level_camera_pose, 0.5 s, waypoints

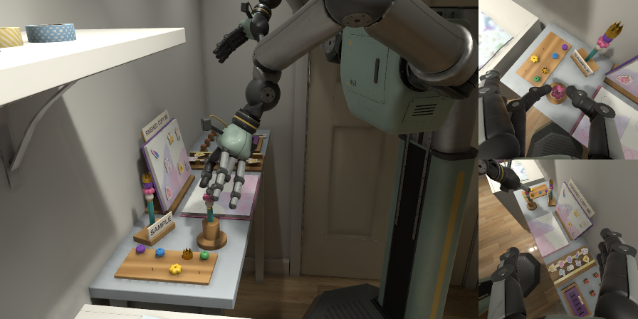R 0 147 1192, -42 73 -54, -85 -11 52, 126, tips 0 -75 145, 23 74 147, 0 74 147, -23 74 147. L -77 370 783, -53 81 -24, -40 1 91, 22, tips 0 22 145, 23 -91 138, 0 -18 146, -23 -92 138. Camera 519, -1 37 93, 100 2 0
R500537548458573446415489552126t500500500i500500500m500500500r500500500 L481593446447581476460501591022t500500500i500500500m500500500r500500500

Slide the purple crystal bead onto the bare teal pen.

L458580438459589480457500590028t500502500i500490492m500496500r500489491
